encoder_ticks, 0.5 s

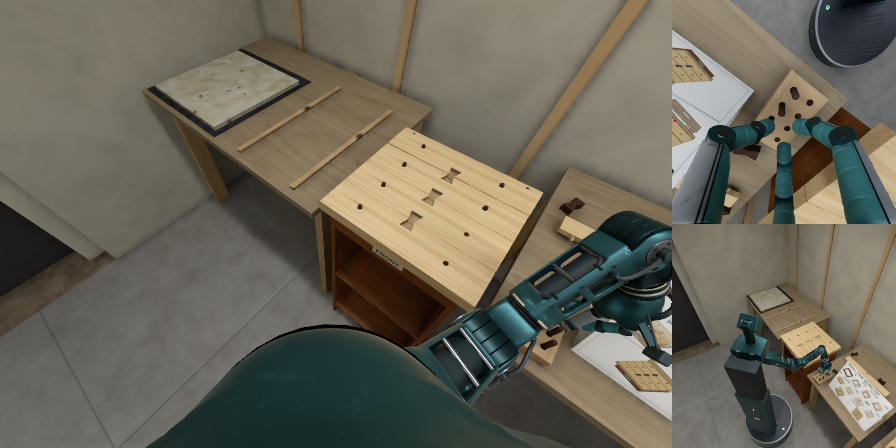R joints 64 43 86 -37 -106 -134, 246 -490 131, 0 0 -100, 62 79 0, 26, tips 0 -21 152, 18 10 153, -18 11 153. Torso joints 633. Base. Camera 102 -5 698, 58 -3 -82, -6 -100 0
2778,2539,3030,1628,844,523,26,0,-21,152,18,10,153,-18,11,153,633,0,0,2048

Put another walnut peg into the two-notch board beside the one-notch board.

2785,2528,3009,1622,862,559,26,0,-22,152,18,10,153,-19,11,153,633,0,0,2048
